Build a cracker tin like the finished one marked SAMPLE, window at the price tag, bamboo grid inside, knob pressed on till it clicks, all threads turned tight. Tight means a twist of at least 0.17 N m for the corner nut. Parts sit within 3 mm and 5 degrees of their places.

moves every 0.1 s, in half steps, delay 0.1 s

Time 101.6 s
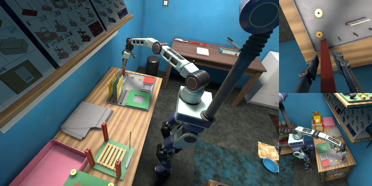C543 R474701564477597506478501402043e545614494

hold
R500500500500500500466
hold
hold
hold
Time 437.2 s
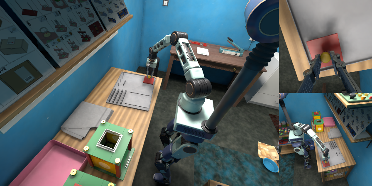C543 R542713545500600500402500520028e571590482

R497504499
R497508499
R500510500
R500512500
R500510500
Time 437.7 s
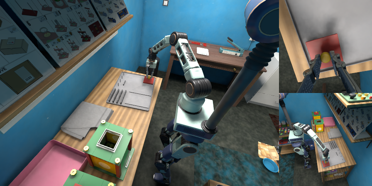C543 R541715544500600500402500520028e570591482

R499510498
R499514498
R500514500
R500508500
R500500500
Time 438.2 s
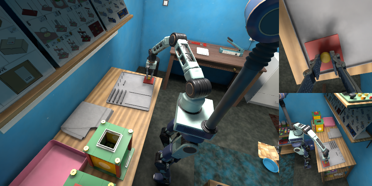C543 R541717544500600500402500520028e570593483

hold
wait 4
R500504500
R500508500
R500512500
R500516500
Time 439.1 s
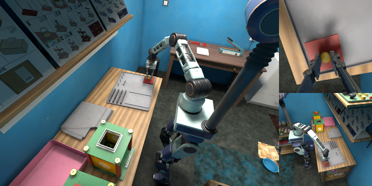C543 R541717544500600500402500520028e570593483

R500520500
R500522500
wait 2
R500526500
R500528500
R500528500
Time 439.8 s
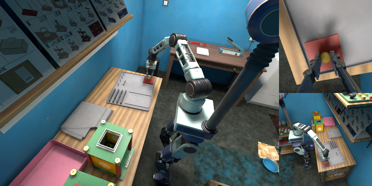C543 R541718544500600500402500520028e570593483

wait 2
R500516500
R499502498
R497478495
R492452481
R479440443500502500500
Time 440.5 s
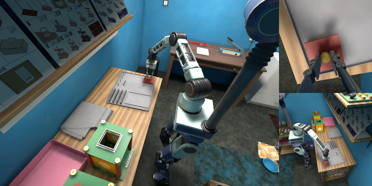C543 R541713543500600500402500520028e570588481

R466446403500504500500
R458450384500504500500
R461452385499504498500
R461452385497504499500e485432435
R461452385497504499500e492438434
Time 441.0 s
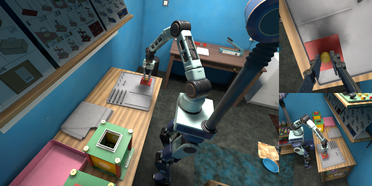C543 R530699513500600501403499524028e565566463

R462452384
R460452383497502499500
R461454385
R461454382497502499500
R461454382
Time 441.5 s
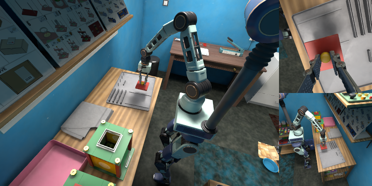C543 R519686482500600501403500526028e562551442

R462454384
R461454385
R461454382
R461454382498502501500
R461454382e516482450
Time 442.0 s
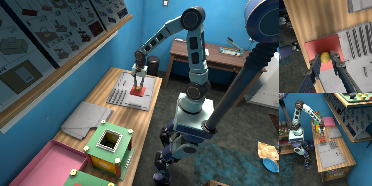C543 R509674449500600501404499527028e565542422

R462454384e516486457
R462456384
R460458380
R461460382499502498500
R461466382
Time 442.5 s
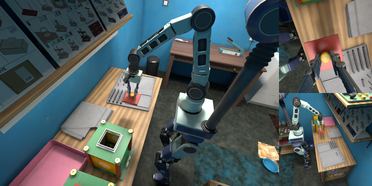C543 R498662417500600502404500528028e567539410

R460474380
R459482377
R459488379498502501500
R458496380
R456500376498502501500e440524482
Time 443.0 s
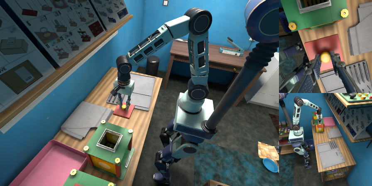C543 R486657384500600502404500529028e558542404

R456504376498502501500
R459504377
R461504382498502501500
R465502396
R473502426498502501500
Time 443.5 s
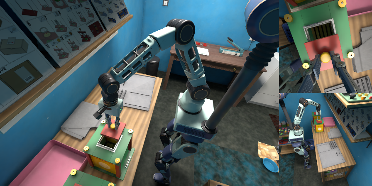C543 R475658352500600502405500531028e541551394

R484500454
R493498479
R498500496498500501500
hold
hold
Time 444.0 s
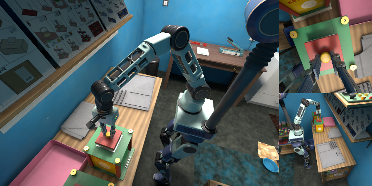C543 R472658346500600501405499532028e538553391

R500498500
hold
R503500501497500504500
R506502503497502506500
R507502505497502506500
R506502503497500506500
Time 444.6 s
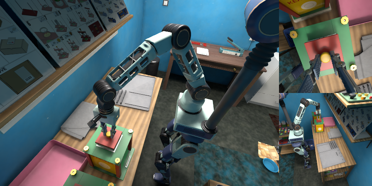C543 R473659347497600499405497532028e541551392

R504506503
R500506500
R496504497
R495502498
R495502498501500497500
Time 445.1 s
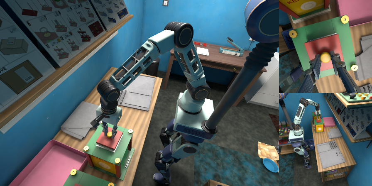C543 R473660347495600498405496532028e541551393

R496506497502500495500
R496508497503500494500
R497506499505500493500
R500508500
R499510498501500497500
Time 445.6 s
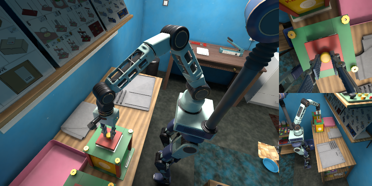C543 R472662346500600501405500532028e537555391

R500508500
R500508500
hold
hold
R501504502500500500516
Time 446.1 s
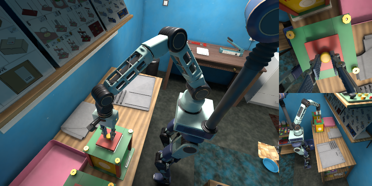C543 R472663346500600501405500532028e536555390

hold
hold
hold
hold
hold
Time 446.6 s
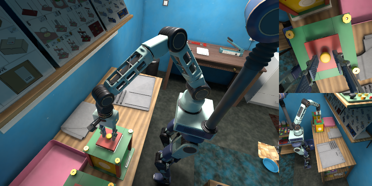C543 R472664346500600501405500532044e536555391

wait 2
R500478500e502498508
R504454498499500498540
R527436492499500498540
R552428483500500500540
R566432478500500500540
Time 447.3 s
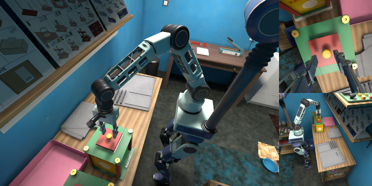C543 R476654345501600501405501532060e544550392

R565442481498500501540
R547458486500500500529
R529474491
R511490494499500498500
R502498499
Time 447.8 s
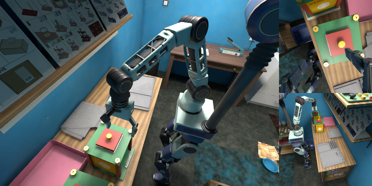C543 R489641341500600500405500532110e554544393

hold
R500500500
hold
hold
hold
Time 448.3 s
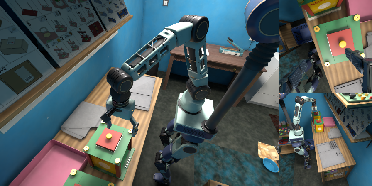C543 R489641341500600500405500532110e554544393

hold
hold
hold
hold
hold
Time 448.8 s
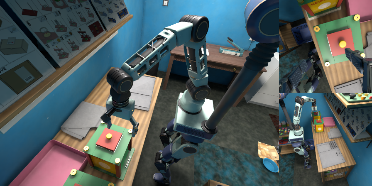C543 R489641341500600500405500532110e554544393

done
